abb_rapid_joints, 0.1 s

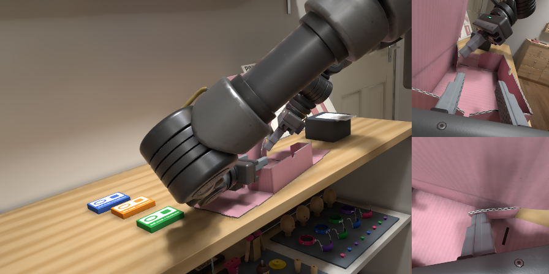R joints 73 27 -102 100 -32 -34 -75, 584 -62 60, 50 40 -77, 61 -79 -1, 0. L joints 42 41 -80 85 -5 36 -134, 512 89 72, 18 -98 -8, -98 -18 1, 45. Torso joints 794. Base. Camera -101 793 384, 72 -65 -25, -68 -72 -9
T_ROB_R: MoveAbsJ [73.3,27.1,-102.4,99.6,-32.1,-34.4,-75.0], vmax, fine, tool0;
T_ROB_R: g_MoveTo 0.0;
T_ROB_L: MoveAbsJ [42.3,40.6,-80.3,84.6,-4.7,35.8,-133.9], vmax, fine, tool0;
T_ROB_L: g_MoveTo 45.2;
Set_torso [794.1];
Set_base [0.0,0.0,0.0];

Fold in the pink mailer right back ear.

T_ROB_R: MoveAbsJ [77.8,24.3,-99.5,103.4,-51.1,-37.1,-52.8], vmax, fine, tool0;
T_ROB_R: g_MoveTo 40.0;
T_ROB_L: MoveAbsJ [41.9,40.2,-80.8,83.3,-4.7,36.3,-134.4], vmax, fine, tool0;
T_ROB_L: g_MoveTo 45.8;
Set_base [0.2,0.0,0.0];
